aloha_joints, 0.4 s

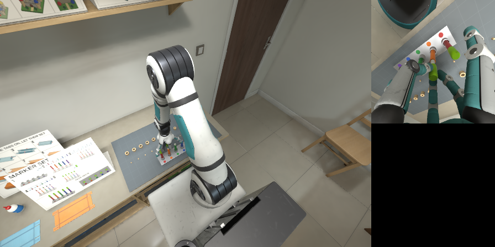R joints -1 34 130 0 17 0, 441 5 170, -1 0 -100, 100 0 -1, 11, tips 0 -14 146, 89 -29 146, 8 11 146, -8 11 146, -90 -29 145. Torso joints 862. Base. Camera 4 146 1000, 50 -33 -80, -55 -84 0
[-0.010, 0.597, 2.260, 0.005, 0.288, 0.004, 0.07, 0.000, -0.014, 0.146, 0.089, -0.029, 0.146, 0.008, 0.011, 0.146, -0.008, 0.011, 0.146, -0.090, -0.029, 0.145, 0.862, 0.000, 0.000, 0.000]

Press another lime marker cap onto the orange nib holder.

[-0.009, 0.680, 2.237, 0.007, 0.226, 0.002, 0.00, 0.000, 0.003, 0.135, 0.089, -0.028, 0.146, -0.001, -0.001, 0.138, 0.002, -0.003, 0.136, -0.090, -0.029, 0.145, 0.862, 0.000, 0.000, 0.000]
